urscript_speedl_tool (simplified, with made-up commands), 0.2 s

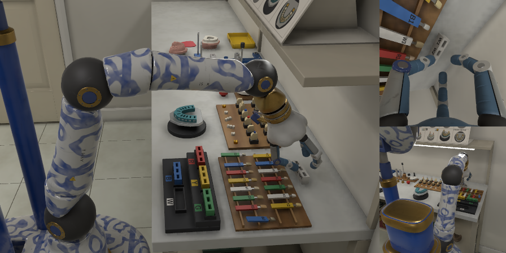R 265 544 754, 51 86 9, 85 -52 13, 34, tips 0 -25 146, 22 13 147, -21 13 147. Base. Camera 596, 0 52 86, 100 0 0

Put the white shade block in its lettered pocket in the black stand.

speedl(in_tool([-0.002, 0.003, 0.004, 0.00, 0.00, 0.00]), a=5)
rq_move(194)
set_thumb([0.000, 0.000, 0.000])
set_index([0.000, 0.000, 0.000])
set_middle([0.000, 0.000, 0.000])
set_base([0.000, 0.000, 0.00])
